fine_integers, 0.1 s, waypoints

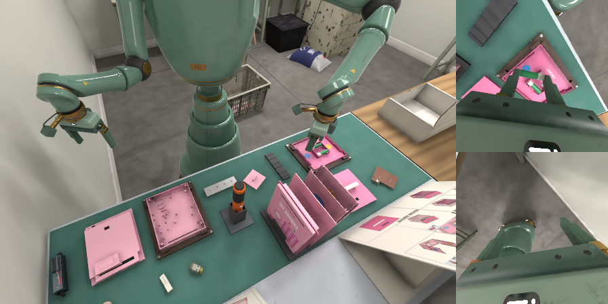R 463 -293 90, 0 0 -100, 0 -100 0, 110. L 332 440 71, 0 0 -100, -95 32 0, 48. Camera 860 218 637, -61 -9 -79, -15 99 1
46300,-29295,9024,-31412,0,10,11000,33192,43979,7062,18275,-25500,-37,4834

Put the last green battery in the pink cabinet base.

46342,-29322,8978,-31412,44,9,11000,32209,47446,6622,10982,-29432,66,4433
